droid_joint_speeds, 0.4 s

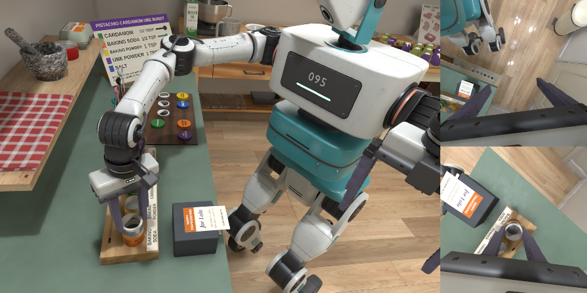R joints 91 11 -100 52 -82 83 -48, 597 -101 112, 0 0 -100, 100 -3 0, 49. L joints 116 66 -83 116 -65 112 -125, 348 301 331, 0 0 -100, 0 100 0, 128. Torso joints 292. Base. Camera 757 314 684, -56 -56 -62, -76 64 11

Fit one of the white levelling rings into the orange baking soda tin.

[-0.04, 0.01, -0.01, 0.00, -0.02, -0.04, 0.00, 0.70, 0.00, 0.00, 0.00, 0.00, 0.00, 0.00, 0.00, 0.00, 0.000, 0.000, 0.000, 0.000]
